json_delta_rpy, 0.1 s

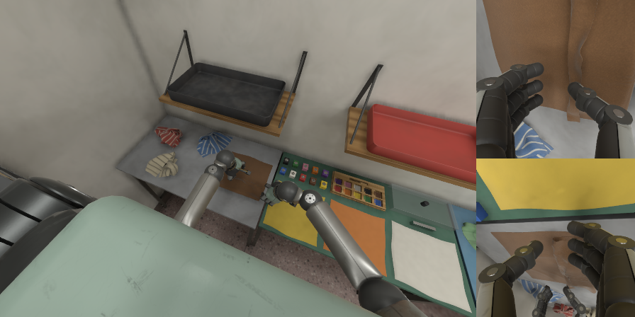R 507 25 64, 33 25 -91, -94 18 -29, 30, tips 0 -25 145, 23 23 146, 0 23 147, -23 23 147. L 555 220 63, 37 -5 -93, -92 13 -37, 30, tips 0 25 145, 23 -23 147, 0 -23 146, -23 -23 147. Base. Head 23 54. Camera 121 29 845, 53 22 -81, 39 -92 0

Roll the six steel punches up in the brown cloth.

{"base": {"forward": 0.0, "left": 0.0, "turn_left": 0.6}}
